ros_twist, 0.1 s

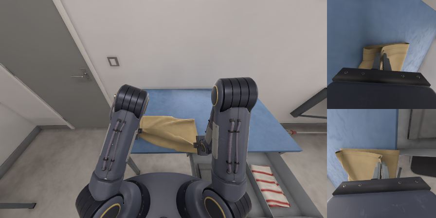R 357 -230 244, 41 0 -91, -91 0 -41, 3. L 483 185 231, 55 0 -84, 84 0 55, 6. Base. Camera 52 -1 960, 66 -1 -75, -1 -100 0

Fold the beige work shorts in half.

right_twist: {linear: {x: -0.030, y: -0.001, z: -0.003}, angular: {x: 0.00, y: 0.16, z: 0.00}}
right_gripper: {position: 0.000}
left_twist: {linear: {x: -0.006, y: -0.002, z: 0.001}, angular: {x: 0.00, y: 0.00, z: 0.00}}
left_gripper: {position: 0.006}
cmd_vel: {linear: {x: 0.000, y: 0.000}, angular: {z: 0.00}}
